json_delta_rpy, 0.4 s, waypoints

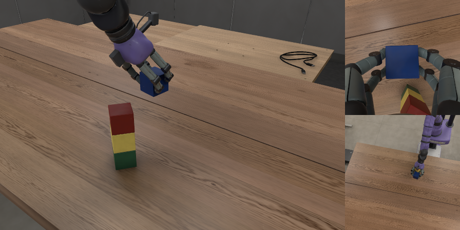R 644 -97 180, 52 -9 -85, -19 -98 -1, 45, tips 18 -31 146, 18 30 146, -18 30 146, -18 -31 146. Camera 127 -508 480, 70 48 -52, 57 -82 1

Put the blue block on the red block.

{"arm": {"position": {"x": -73.5, "y": 1.0, "z": 35.2}, "rotation": {"roll": -0.2, "pitch": 0.6, "yaw": -17.6}, "grip": 0.24, "thumb": {"thumb_x": 0.0, "thumb_y": 17.9, "thumb_z": -5.5}, "index": {"index_x": 0.0, "index_y": -26.2, "index_z": -8.7}, "middle": {"middle_x": 0.0, "middle_y": -25.6, "middle_z": -8.2}, "ring": {"ring_x": 0.0, "ring_y": 26.2, "ring_z": -8.2}}}
